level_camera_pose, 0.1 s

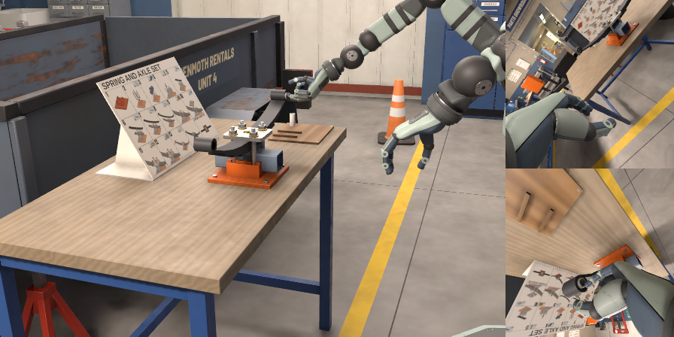R 103 398 1807, -94 3 35, -18 82 -55, 15, tips 12 20 104, 13 59 105, 6 36 62, -8 34 55. L 279 390 1064, 0 100 1, 94 0 -34, 40, tips 37 -22 103, 17 -75 105, 6 -75 107, -11 -74 102. Base. Camera 1388, -1 34 94, 100 3 0
R526600702406503535482582445015t500500500i500500500m500500500r500500500 L570597516500600501594500466040t500500500i500500500m500500500r500500500 B500500500

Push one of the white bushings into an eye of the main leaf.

R525600702407503535482582445016 L570597516500600500594500466040i500501500m500501500r500499500
